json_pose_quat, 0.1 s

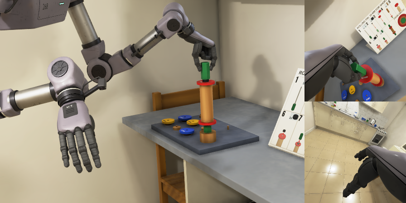R 307 -393 229, 24 -2 -97, 28 -96 9, 96, tips 15 -12 123, 26 105 124, 5 106 125, -16 106 122, -40 102 103. L 483 353 296, 0 1 -100, -85 -52 0, 12, tips 14 -27 124, 22 -64 125, 5 -43 68, -11 -40 60, -27 -38 55. Base. Camera 702 -1442 623, -22 95 -24, 97 21 -7
{"right": {"position": [0.307, -0.393, 0.229], "rotation": [0.027, 0.982, 0.145, 0.117], "gripper": 0.096, "thumb": [0.015, -0.012, 0.123], "index": [0.026, 0.105, 0.124], "middle": [0.005, 0.106, 0.125], "ring": [-0.016, 0.106, 0.122], "little": [-0.040, 0.102, 0.103]}, "left": {"position": [0.483, 0.353, 0.296], "rotation": [0.002, -0.873, 0.488, 0.003], "gripper": 0.012, "thumb": [0.014, -0.027, 0.124], "index": [0.022, -0.064, 0.125], "middle": [0.005, -0.043, 0.068], "ring": [-0.011, -0.040, 0.060], "little": [-0.027, -0.038, 0.055]}, "base": [0.000, 0.000, 0.000]}

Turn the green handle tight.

{"right": {"rotation": [0.028, 0.982, 0.145, 0.117]}, "left": {"position": [0.484, 0.353, 0.296], "rotation": [-0.001, -0.723, 0.691, 0.000], "gripper": 0.000, "thumb": [0.016, -0.038, 0.121], "index": [0.021, -0.052, 0.122], "middle": [0.005, -0.043, 0.065], "ring": [-0.011, -0.041, 0.057], "little": [-0.027, -0.039, 0.053]}}
